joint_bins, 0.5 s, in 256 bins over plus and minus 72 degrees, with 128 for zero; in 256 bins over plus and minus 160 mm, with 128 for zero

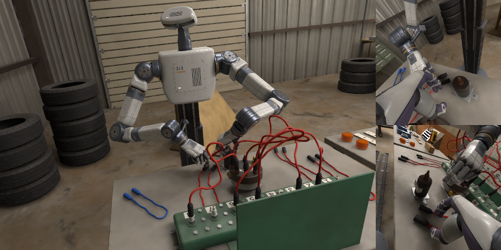R joints 16 31 -47 119 42 -63 7, 380 -13 58, -13 17 -98, 62 78 5, 32, tips 15 23 124, 23 71 125, 7 70 126, -10 40 66, -21 40 59. L joints 53 31 -60 90 95 -97 -65, 442 108 125, -16 16 -97, 53 85 5, 32, tips 15 -23 124, 24 -70 125, 6 -70 125, -10 -40 66, -21 -40 59. Torso joints 821. Base. Camera 1413 -164 674, -92 9 -37, 14 99 -9

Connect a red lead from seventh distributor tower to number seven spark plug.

123 126 125 128 121 131 130 44 128 139 125 128 122 127 128 122 126 128 128 127 128 128 127 128 128 128 128 128 128 128 85 128 128 128 128 128 128 128 128 128 128 128 128 128 128 128 128 128 128 128
